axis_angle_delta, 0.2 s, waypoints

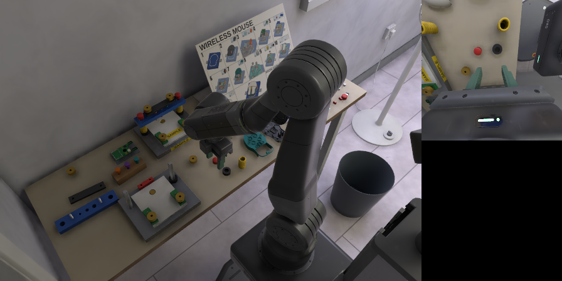R 373 15 81, 0 1 -100, -100 -1 0, 44. Base. Camera -125 396 945, 51 -38 -77, -62 -79 -2

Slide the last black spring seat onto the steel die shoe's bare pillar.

position: -1.6 -2.9 -1.5; rotation: -0.95 0.31 0.05 0.4
base: 0.0 0.0 0.0
